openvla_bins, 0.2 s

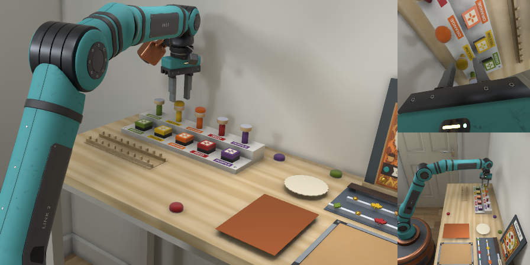R -56 -108 1493, -5 93 37, -79 19 -58, 41. Base. Camera 1380, 5 -93 -37

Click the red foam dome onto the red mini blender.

130 137 89 128 128 128 95 128 128 128
